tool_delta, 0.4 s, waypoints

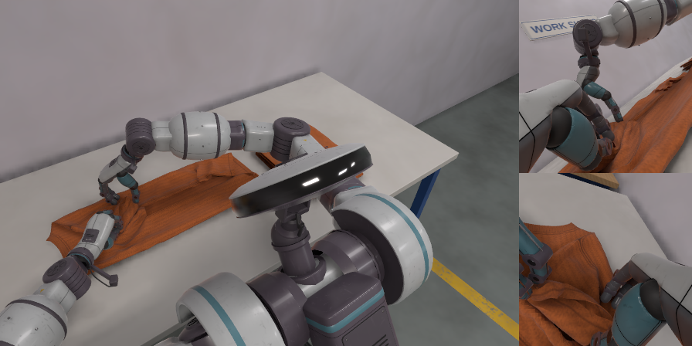R -390 951 940, 15 99 -2, -98 16 11, 50, tips 21 23 153, 30 93 155, 6 93 155. L -382 947 806, 5 74 67, -5 67 -74, 0, tips 22 -55 149, 30 -67 153, 6 -67 153. Base. Camera 1792, 3 66 75, 100 -4 0

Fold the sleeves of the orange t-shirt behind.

R499505499525500500498t501502500i500498500m500498500 L500500500t502486494i499513495m501504498 B500500500
